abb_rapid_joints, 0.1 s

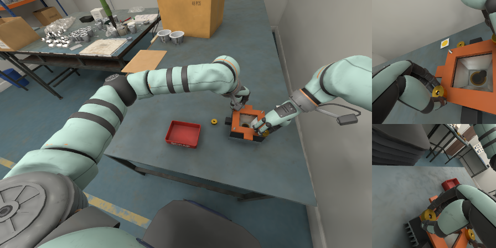R joints 88 58 -66 97 147 -87 -43, 489 -100 85, 0 1 -100, -50 86 1, 18, tips 13 24 104, 17 56 105, 3 55 105. L joints 88 44 -62 102 80 -80 66, 572 5 86, 0 0 -100, -81 59 0, 19, tips 12 -24 104, 17 -56 105, 3 -55 104. Torso joints 132. Base. Camera 215 32 465, 49 29 -82, 36 -92 -11
T_ROB_R: MoveAbsJ [87.9,58.2,-66.4,96.9,146.6,-86.8,-43.0], vmax, fine, tool0;
T_ROB_R: g_MoveTo 18.3;
T_ROB_R: Set_thumb [13.2,24.3,103.9];
T_ROB_R: Set_index [17.5,56.0,105.3];
T_ROB_R: Set_middle [2.6,54.5,104.6];
T_ROB_L: MoveAbsJ [87.7,43.6,-62.2,102.3,80.3,-80.2,65.9], vmax, fine, tool0;
T_ROB_L: g_MoveTo 18.6;
T_ROB_L: Set_thumb [12.4,-24.0,104.0];
T_ROB_L: Set_index [17.2,-55.8,104.7];
T_ROB_L: Set_middle [3.0,-54.6,104.5];
Set_torso [132.5];
Set_base [0.0,0.0,0.0];

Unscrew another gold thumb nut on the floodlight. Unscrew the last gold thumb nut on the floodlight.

T_ROB_R: MoveAbsJ [89.2,55.5,-66.9,93.6,150.8,-94.3,-47.3], vmax, fine, tool0;
T_ROB_R: g_MoveTo 4.8;
T_ROB_R: Set_thumb [13.2,27.2,102.9];
T_ROB_R: Set_index [17.6,54.0,104.3];
T_ROB_R: Set_middle [2.7,54.0,104.1];
T_ROB_L: MoveAbsJ [89.2,42.6,-64.0,103.2,77.9,-85.5,79.3], vmax, fine, tool0;
T_ROB_L: g_MoveTo 5.2;
T_ROB_L: Set_thumb [12.9,-26.9,103.1];
T_ROB_L: Set_index [17.3,-54.2,104.2];
T_ROB_L: Set_middle [3.0,-54.1,104.0];
Set_base [-0.1,0.0,0.0];
